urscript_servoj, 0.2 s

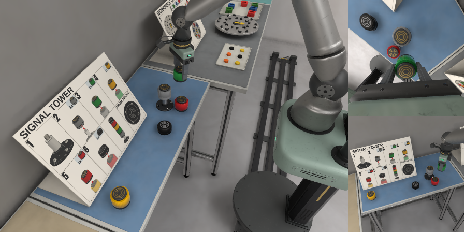R joints 15 28 18 101 -11 53 -40, 554 -4 144, 0 0 -100, 75 -66 0, 55. Torso joints 489. Camera 282 805 736, 25 -67 -70, -93 -36 1
servoj([0.2551, 0.4910, 0.3228, 1.7599, -0.1949, 0.9214, -0.6978])
rq_move(129)
set_torso([0.489])

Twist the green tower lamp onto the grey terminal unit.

servoj([0.2663, 0.5409, 0.4193, 1.6792, -0.2606, 0.9754, -1.0206])
rq_move(142)
